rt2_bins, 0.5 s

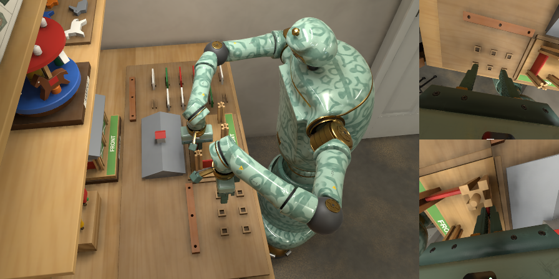R 499 79 74, 1 0 -100, 100 0 1, 7. L 441 338 205, 1 0 -100, -1 -100 0, 46. Base. Camera 540 874 1193, -7 -60 -80, -99 11 0

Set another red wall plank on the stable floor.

0 127 128 130 128 128 128 186 128 128 128 128 128 128 147 128 128 128
